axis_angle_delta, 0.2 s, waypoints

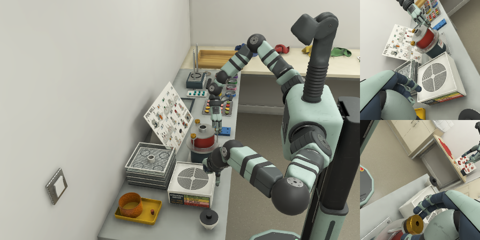R 412 -233 214, 1 0 -100, -16 99 0, 35, tips 13 16 104, 20 63 105, 5 63 105, -9 34 55. L 389 197 293, 0 0 -100, -49 87 0, 41, tips 13 -2 104, 12 -76 106, 5 -37 63, -8 -34 56. Base. Camera 303 1048 1118, 19 -81 -55, -98 -20 -5

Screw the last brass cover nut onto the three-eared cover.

right position: 0.0 -0.1 0.0; rotation: -0.01 0.01 1.00 29.0; gripper: 3.5; thumb: 0.0 0.0 0.0; index: 0.0 0.0 0.0; middle: 0.0 0.0 0.0; ring: 0.0 0.0 0.0
left position: 0.0 0.0 0.0; rotation: -0.97 -0.24 0.02 0.1; gripper: 4.1; thumb: 0.0 0.0 0.0; index: 0.0 0.1 0.0; middle: 0.0 0.0 0.1; ring: 0.0 0.0 -0.1
base: 0.0 0.0 0.0
